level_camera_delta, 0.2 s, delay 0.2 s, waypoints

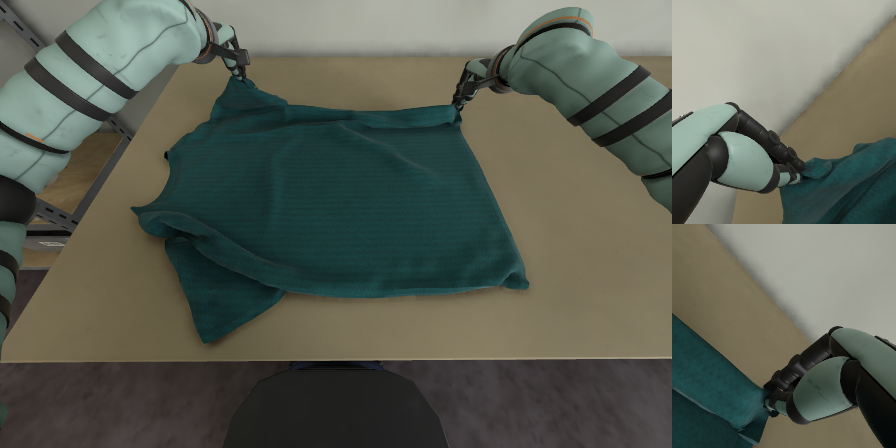R 269 299 475, 0 97 23, 1 -23 97, 0, tips 12 33 104, 18 42 105, 3 39 104. L -193 246 484, 0 95 32, 0 32 -95, 0, tips 10 -36 104, 18 -40 105, 2 -42 107. Base. Head 0 40. Camera 360, 0 87 49, 100 0 0

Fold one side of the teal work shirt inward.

R500500475504500500500t506533480i496475485m501490493 L500500450501500500500t508465479i496522487m503516491 E497500
